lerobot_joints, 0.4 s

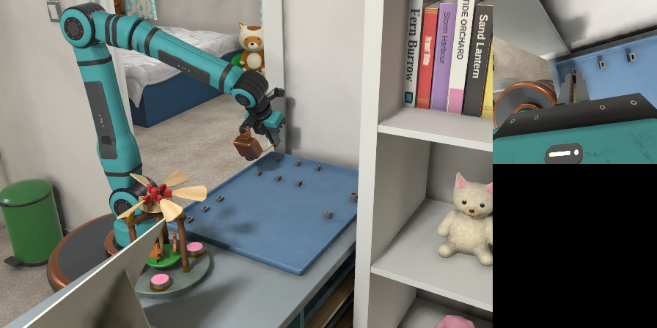R joints -10 -12 125 32 62 92, 512 186 865, 5 49 -87, 100 -10 0, 7. Camera 1266 -1148 1494, -49 76 -42, 85 52 -6
{"j1.pos": -9.9, "j2.pos": -12.0, "j3.pos": 124.7, "j4.pos": 32.1, "j5.pos": 62.5, "j6.pos": 91.7, "grip.pos": 6}

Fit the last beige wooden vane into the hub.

{"j1.pos": 4.8, "j2.pos": -15.7, "j3.pos": 120.5, "j4.pos": 30.2, "j5.pos": 71.6, "j6.pos": 92.8, "grip.pos": 0}
